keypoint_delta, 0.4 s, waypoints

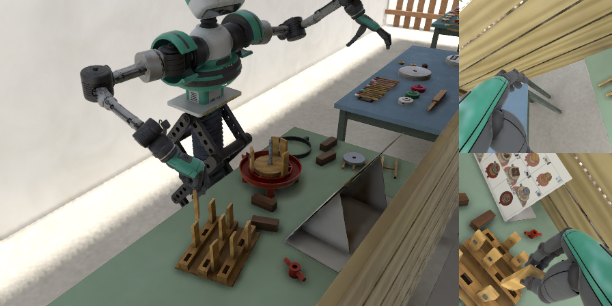R -120 682 927, 3 100 -2, 99 -4 -11, 5, tips 15 35 124, 24 55 126, 6 56 125, -10 41 57, -22 41 52. L 557 502 1642, -1 100 0, -95 -1 31, 96, tips 15 32 111, 21 -125 111, 4 -125 113, -12 -126 108, -30 -122 88. Base. Camera 1695, -2 52 86, 100 3 0

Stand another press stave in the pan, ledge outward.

R565501574509499490497499508t503526490i497488495m499489494r500501499l500501499 L501500500499500501498501500t500499500i500500500m500500499r500499500l500501500 B501500500
